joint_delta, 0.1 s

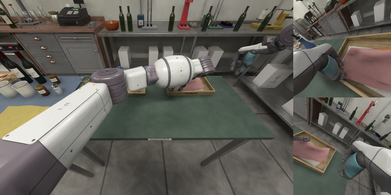R joints 108 76 -68 97 77 -64 22, 767 -510 1013, 0 4 -100, 100 3 0, 11, tips 21 36 153, 23 80 155, 9 55 93. L joints 108 -5 -86 70 44 -110 118, 789 -203 847, 0 1 -100, -65 -76 0, 11, tips 21 -36 153, 23 -80 155, 9 -55 93. Torso joints 382. Base. Head 0 46. Camera 233 0 1334, 70 0 -72, 0 -100 0

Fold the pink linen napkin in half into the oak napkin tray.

R500499500499500500499501t500501500i500501500m500500499 L495490506482500486522493t500495500i500504500m500500500 B500500500
